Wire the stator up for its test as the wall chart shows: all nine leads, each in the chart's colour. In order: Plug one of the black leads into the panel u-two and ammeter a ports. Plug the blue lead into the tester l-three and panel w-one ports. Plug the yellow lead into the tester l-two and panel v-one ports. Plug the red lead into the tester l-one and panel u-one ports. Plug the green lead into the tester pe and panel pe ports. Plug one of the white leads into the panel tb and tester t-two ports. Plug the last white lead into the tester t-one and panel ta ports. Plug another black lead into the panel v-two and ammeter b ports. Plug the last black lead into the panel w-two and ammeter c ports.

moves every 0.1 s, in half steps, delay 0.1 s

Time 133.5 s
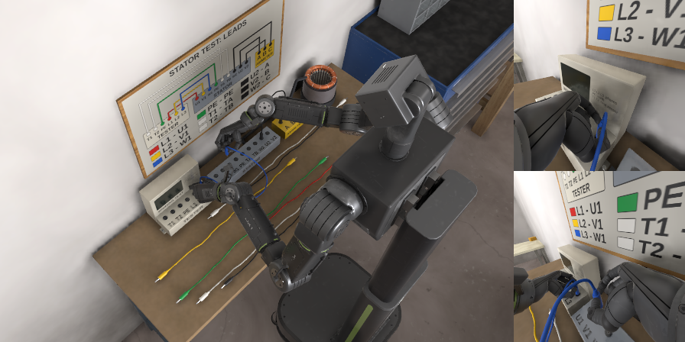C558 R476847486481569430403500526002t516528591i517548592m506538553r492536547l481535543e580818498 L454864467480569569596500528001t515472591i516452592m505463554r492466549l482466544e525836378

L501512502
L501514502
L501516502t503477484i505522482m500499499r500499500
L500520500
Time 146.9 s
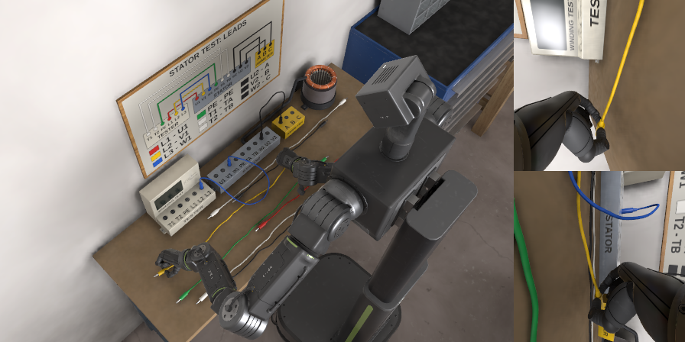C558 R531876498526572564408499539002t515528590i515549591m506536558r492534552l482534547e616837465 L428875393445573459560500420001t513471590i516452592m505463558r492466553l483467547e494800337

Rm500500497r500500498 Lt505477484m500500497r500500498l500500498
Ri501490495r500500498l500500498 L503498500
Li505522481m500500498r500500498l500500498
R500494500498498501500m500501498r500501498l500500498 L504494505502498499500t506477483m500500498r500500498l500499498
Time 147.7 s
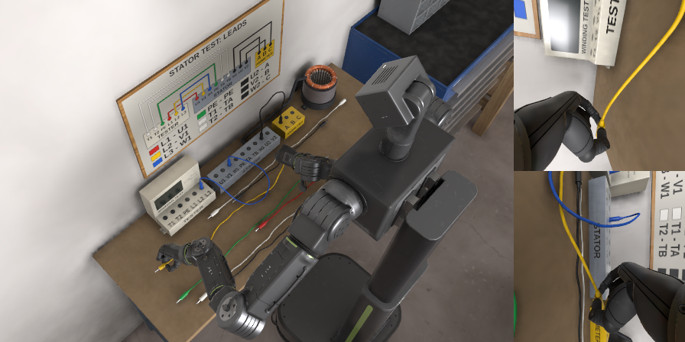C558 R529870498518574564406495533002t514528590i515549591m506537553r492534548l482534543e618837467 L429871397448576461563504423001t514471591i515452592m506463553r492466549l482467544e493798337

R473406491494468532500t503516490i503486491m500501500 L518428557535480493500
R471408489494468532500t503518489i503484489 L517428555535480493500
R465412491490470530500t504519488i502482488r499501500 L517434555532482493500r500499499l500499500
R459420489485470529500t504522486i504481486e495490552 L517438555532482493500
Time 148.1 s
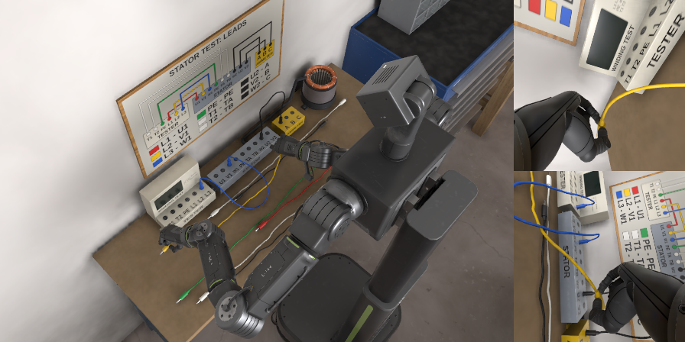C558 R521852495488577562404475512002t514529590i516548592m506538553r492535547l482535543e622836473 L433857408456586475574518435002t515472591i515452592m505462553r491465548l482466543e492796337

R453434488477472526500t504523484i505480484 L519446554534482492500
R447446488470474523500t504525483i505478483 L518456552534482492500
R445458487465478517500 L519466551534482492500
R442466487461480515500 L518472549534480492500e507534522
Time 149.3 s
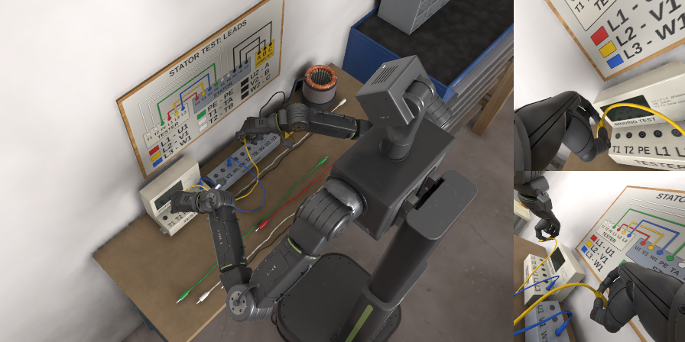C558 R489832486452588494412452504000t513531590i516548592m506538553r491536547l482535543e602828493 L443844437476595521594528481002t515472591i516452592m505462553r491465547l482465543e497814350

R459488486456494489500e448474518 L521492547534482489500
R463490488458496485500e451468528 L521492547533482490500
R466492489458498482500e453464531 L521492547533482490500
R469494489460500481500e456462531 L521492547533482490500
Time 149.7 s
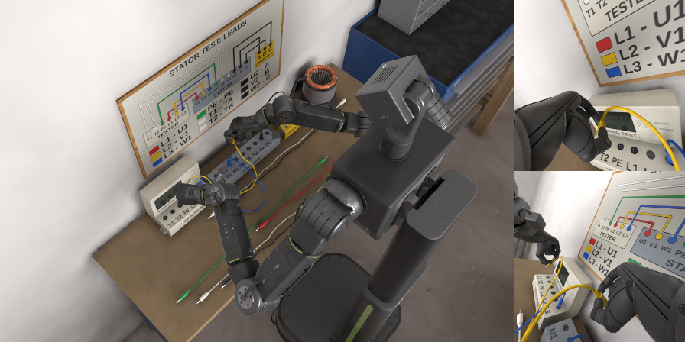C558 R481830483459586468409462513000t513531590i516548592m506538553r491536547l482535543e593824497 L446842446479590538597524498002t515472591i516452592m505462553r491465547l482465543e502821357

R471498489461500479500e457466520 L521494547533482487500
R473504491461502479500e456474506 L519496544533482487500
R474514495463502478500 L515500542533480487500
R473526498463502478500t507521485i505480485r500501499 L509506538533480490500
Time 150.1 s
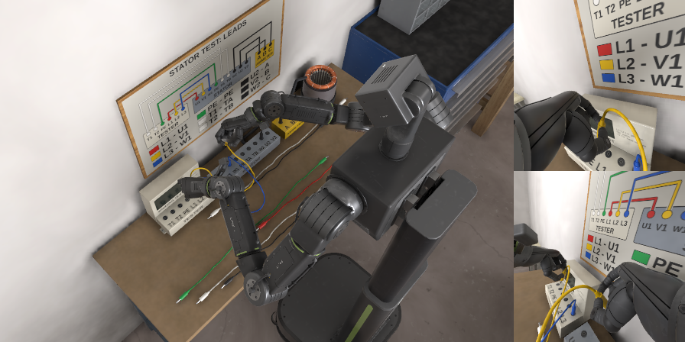C558 R476830481469581450405476520000t513531590i516548592m506538553r491536547l482535543e585818500 L449841454481583552598516511002t516472591i516452592m505462553r491465547l482465543e508827365

R476548506466502476500i505479485 L502520532531482488500e528520534
R480566510470502478500t506523484i505478484 L494532522530484487500
R487574510481502485500t505523484 L493544513523488490500
R495566506491502492500 L496548505514492495500
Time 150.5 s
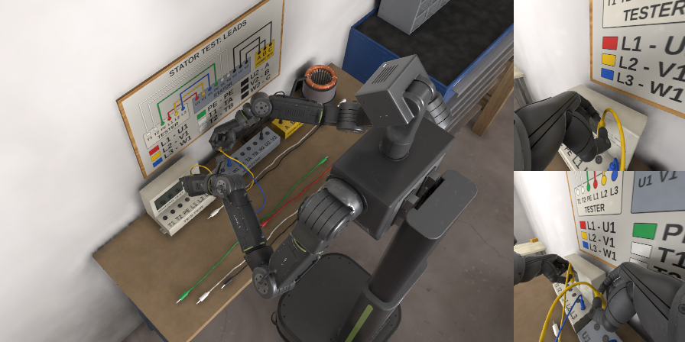C558 R471840481481570432403497524000t515530590i515548592m506538553r491537547l482535543e577816498 L449845461480572566597503526002t516472591i516452592m505462553r491465547l482465543e513831371

R501542502 L501534502
hold
R503504500
R503500500t504519487i504482486m500500499l500500499
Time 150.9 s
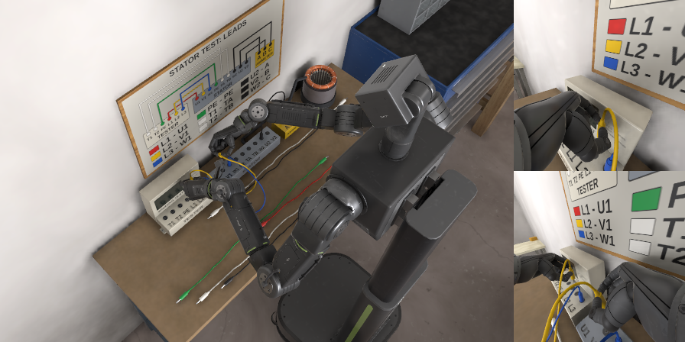C558 R471847482482569430403500525000t515530590i515548592m506538553r491537547l482535543e575816495 L448851462480570569596500528002t516472591i516452592m505462553r491465547l482465543e517833373

Rt503515491i503485490m500500498r500500499l500501499 L502500499
Rt503511494i502489494
Rm499500500 Lt503476481i505521483r500499500
Rm500500501
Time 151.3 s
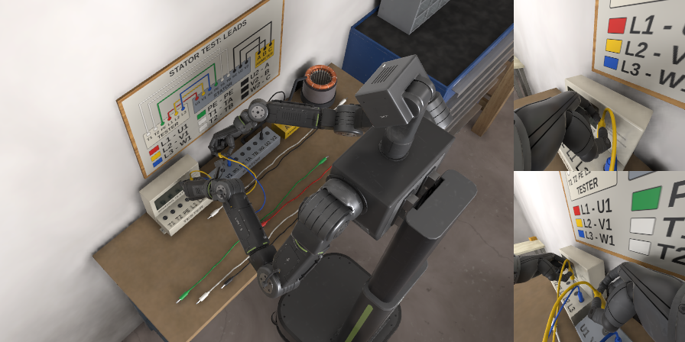C558 R471847482482569430403500525001t516529590i517548592m506538551r491536546l481536542e575816495 L448851462479570569596500528002t516472591i516452592m505462553r491464547l482465543e517833373

hold
hold
L503518498
L502536496
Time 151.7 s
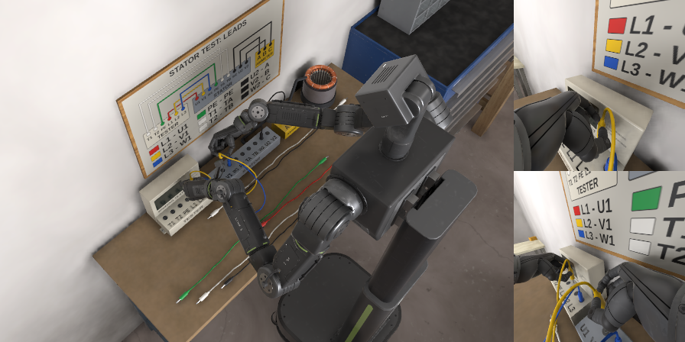C558 R471847482482569430403500525001t516529590i517548592m506538552r491536546l481536542e575816495 L448851462479570569596500528002t516472591i515452592m505462553r492464547l482465543e517833373

L504546495
L504542495e506502498
L505536496
L503528498
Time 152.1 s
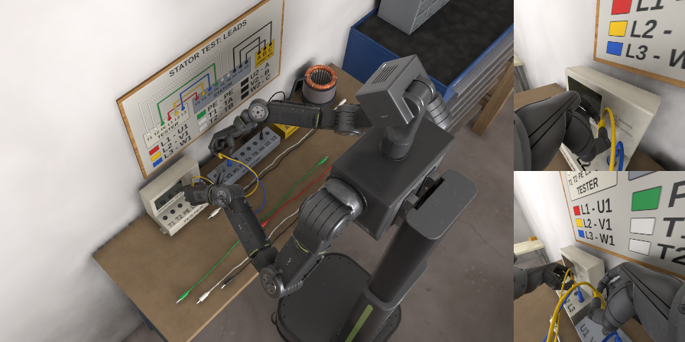C558 R471847482482569430403500525001t516529590i517548592m506538552r491536546l481536542e575816495 L448859461479570569596500528002t516472591i515452592m505462553r492464547l482465543e519833372

L504522499
L503516500
Ri501488493r500500501l501499501 L503510500
hold
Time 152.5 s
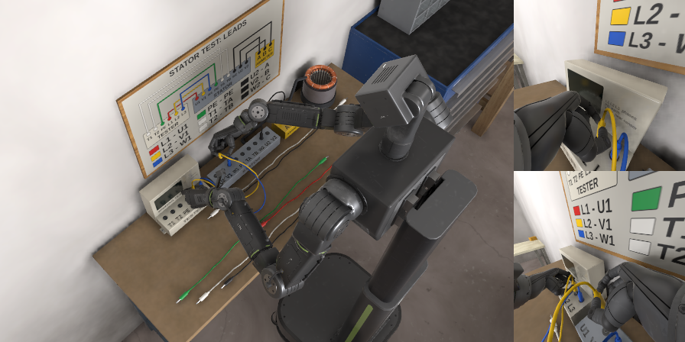C558 R471847482482570430403500525001t516529590i517548592m506538552r491536546l481536542e575816495 L448863461479570569596501528002t516471591i515452592m505462553r492464547l482465543e520834372

hold
Ri502489494
hold
hold
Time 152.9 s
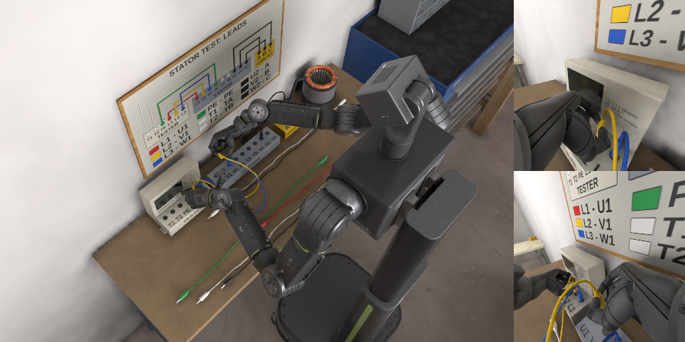C558 R471847482482569430403500525002t517529591i517548592m506538552r491536547l482535543e575816495 L448864461479570569596501528002t516471591i515452592m505462553r492464547l482465543e520834373

Ri499488492 L506504501
L507506499
L507510499
L506514501
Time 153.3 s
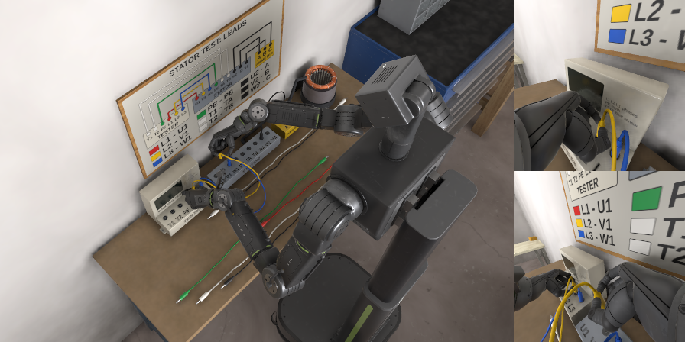C558 R471847482482570430403500525002t515529590i517548592m506538552r491536547l482535543e575816495 L448864461479570569596501528002t515471591i515452592m505462553r492464547l482465543e520834373

Ri501489493 L506516501
L506514501
L506516498
L506520498
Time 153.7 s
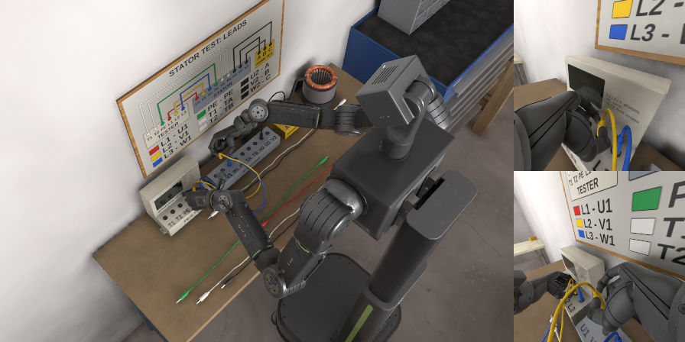C558 R471847482482570431403500525001t516529590i519547592m506538552r491536547l482535543e575816495 L449866461479569569596501528002t516471591i516452592m505462553r492464547l482465543e521834373

L504522499
Ri499488493 L504522499
L504518499t499478482
hold
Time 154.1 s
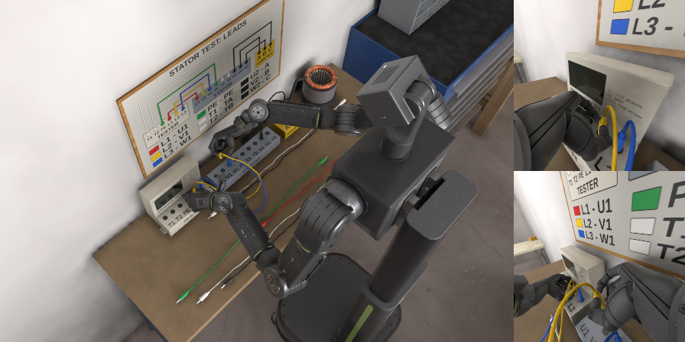C558 R471847482482569430403500525002t516529590i517548592m506538552r491536547l482535543e575816495 L449868460479569569596501528001t519471590i515451592m505462553r492464547l482465543e521834373

hold
Ri502489494 Lt499478484i505523481
L504510499t499483489i504518487
R502504499 L503504500t499494497i501507497
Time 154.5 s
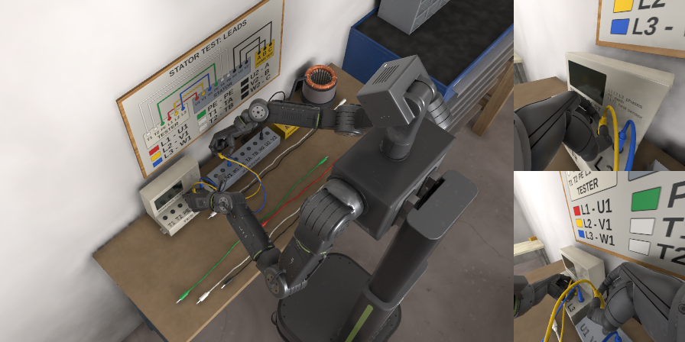C558 R471847482482569430403500525002t517529590i515548592m506538552r491536547l482535543e575816495 L449868460479569569596501528001t519471590i516451592m505462553r492464547l482465543e521834373

R500510500 L503498500t500501500i499500500
R502514499499500498500 L500496500t500502500i500499500
R503514500 Lt500502500i500498500
R504512499 Lt500503500i500497500
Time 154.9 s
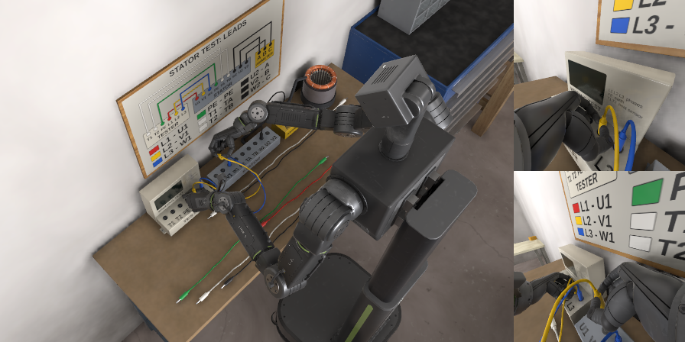C558 R471848482482569430403500525002t517529590i515548592m506538552r491536547l482535543e575816495 L449868460480570569596500528003t519472590i515451592m505462553r492464547l482465543e521834373

R504512499 L503492498t499505500i499495500m500500501r500501501l500501501
R503512498 L505478491t498504500m500501505r500500503l500500502
R502514499 L508462484t497501500m500502506r500502505l500501503e492492476
R502514499 L510440477500502500500t497499500m500501506r500501503
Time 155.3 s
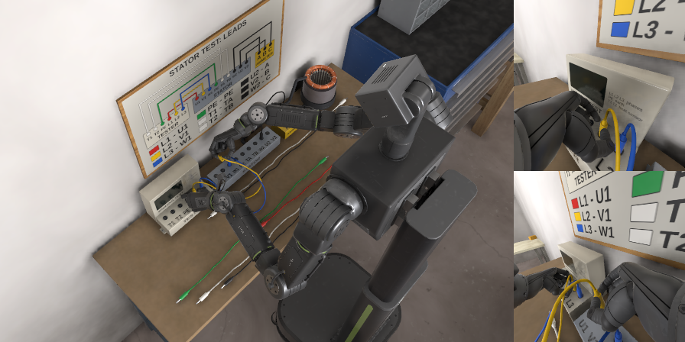C558 R471851482482569430403501525002t517529590i515548592m506538552r491536547l482535543e575816494 L449865459479570569596500528010t518477590i514446592m505463556r492464549l482465544e521834372

R502514499 L514422472502504499500i500500499m500500505l501502504
R504514499 L522406470503512500500r500500502
R504514499 L535400470501520502500r500500503l501501503e471472434
R504514499 L561422465500528500500r500500502e479464417
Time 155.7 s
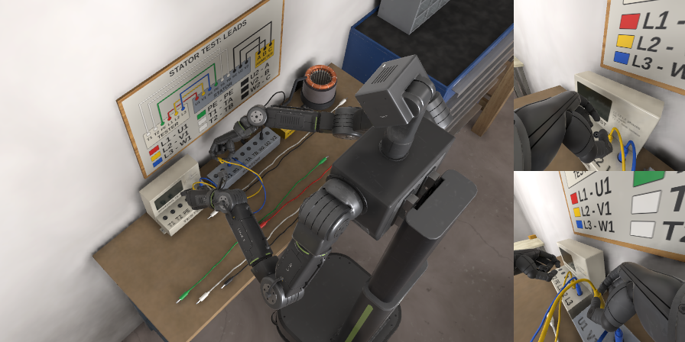C558 R471854481482569430403501525002t517529590i515548592m506538552r491536547l482535543e574816493 L452851454482569570597500524008t515476590i515446591m505464561r492466553l482467548e519832365

R502514499 L583454461500534500500m500500501r500500502l500500501e496460407
R502512499 L599492459500536500500l500500501e517460404
R503512500 L599520461500534500500
R503512500 L577552476502530499500r500501501
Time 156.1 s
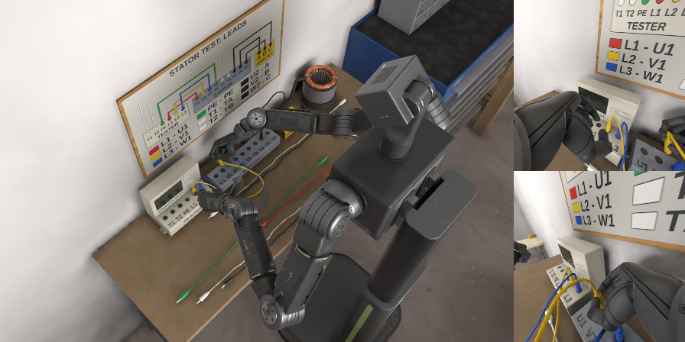C558 R471857481482569430403501525002t517529590i515548592m506538552r491536547l482535543e573817492 L466844447496570572600501505008t515475590i515446591m506464562r492466555l482467550e518825349

R503512500 L548572490502524499500
Rt499512494i502488493 L522558498
L510530500
R503500500 L504508499499502498500
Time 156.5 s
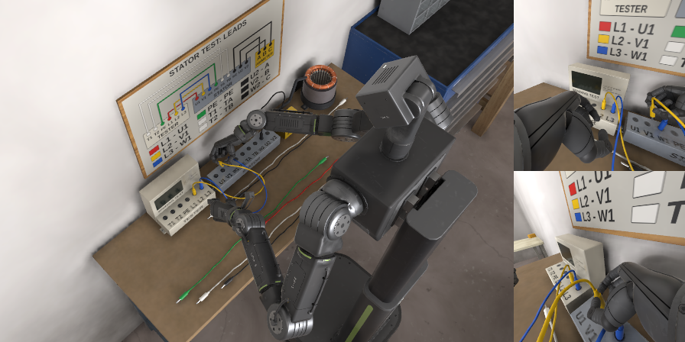C558 R471859481482569430403501525002t517529590i516548592m506538552r491536547l482535543e573817491 L474854445505569572600500492008t515475590i515446591m506464562r492466556l482467550e523822341

hold
hold
hold
R506506495
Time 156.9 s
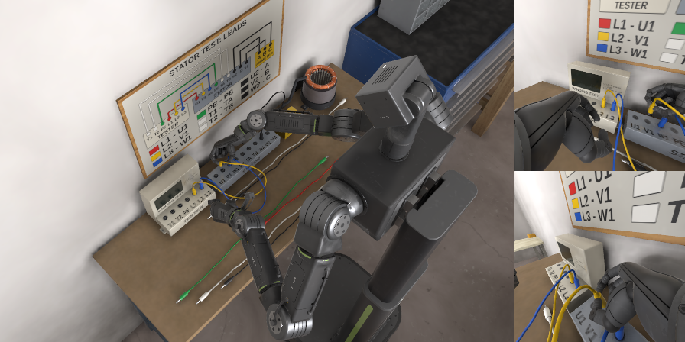C558 R471859481482569430403501525001t513529590i518547592m506538552r491536547l482535543e573817491 L475855445506569572600499492008t515475590i515446591m506464562r492467556l482467550e522822341

R510512490
R511516489
R511516491
R509518495
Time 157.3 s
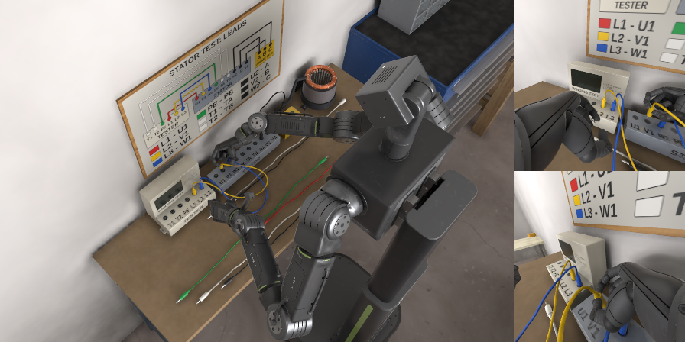C558 R472861480482569430403500525001t513530590i518547592m506538552r491536547l482535543e574818490 L475855445506569572600499492008t515475590i515446591m506464562r492467556l482467550e522822341

R506516501
hold
Rt503515492i500486490
R503504500t504517490i501484488
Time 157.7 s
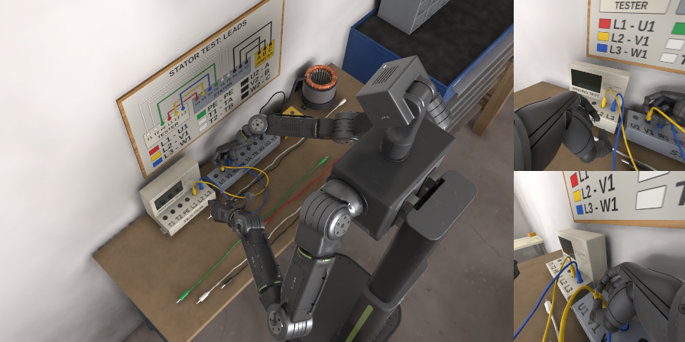C558 R472863480482569430403501525001t513529590i518547592m506538552r492537547l482535543e574818490 L475855445506569572600500492008t515475590i515446591m506464562r492467556l482467550e522822341

Rt504519488i502482486
Rt505521486i503480484
Rt506523485i505478482
Rt505523484i505478481
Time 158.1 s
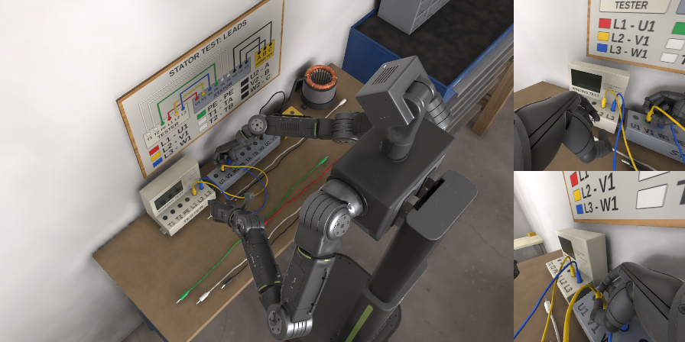C558 R472864480482570430403501525000t513530590i516548592m506538552r492537547l482535543e573818489 L475855445506569572600499492008t515475590i515446591m506464562r492467556l482467550e522822341

hold
hold
hold
hold
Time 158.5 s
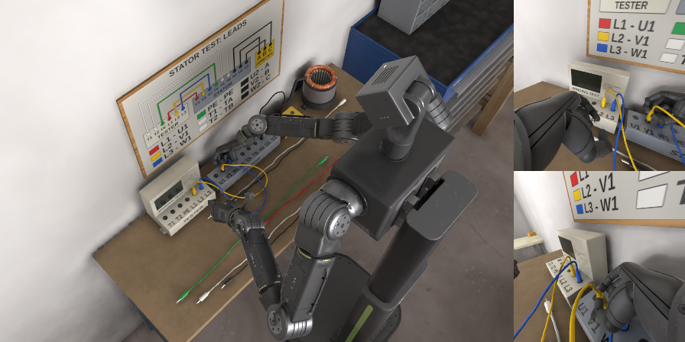C558 R472864480482569430403501525000t512530589i516547592m506538552r492537547l482535543e573818489 L475855445506569572600499492008t515475590i515446591m506464562r492467556l482467550e522822341

hold
R504502505t506521486i505479484
R503502508t505519489i504481487
R503500510t504517491i503483489
R501500512t504515492i503484490
